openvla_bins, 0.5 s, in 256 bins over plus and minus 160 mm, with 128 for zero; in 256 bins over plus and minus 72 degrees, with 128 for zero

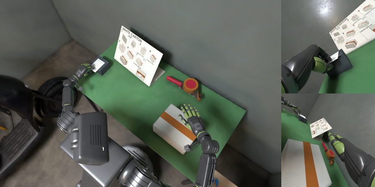R 272 169 1101, -7 6 100, -30 -95 3, 30, tips 56 104 74, 26 143 97, 4 153 102, -18 145 97, -40 123 85. L -389 -193 1519, 51 -26 82, -34 82 46, 10, tips 15 -33 124, 21 -58 126, 4 -58 125, -13 -58 122, -28 -59 109. Base. Camera 1311, -7 -46 -89

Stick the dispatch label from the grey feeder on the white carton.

128 128 128 128 128 128 79 128 128 128 128 128 128 128 128 128 128 128 128 128 128 128 128 128 128 128 128 128 0 129 124 127 128 132 127 128 130 127 128 134 128 128 133 128 128 128 128
